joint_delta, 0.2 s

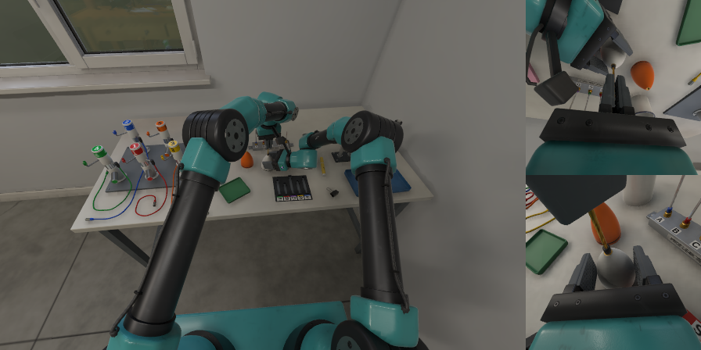R joints 6 62 77 78 47 44, 746 -83 48, 40 85 -34, 91 -42 0, 58. L joints -27 67 59 -20 64 47, 747 -80 145, 0 -1 -100, -16 99 -1, 3. Camera 48 -6 739, 66 -5 -75, -7 -100 0

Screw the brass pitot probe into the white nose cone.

R500500499499500502490 L500500500497502237497
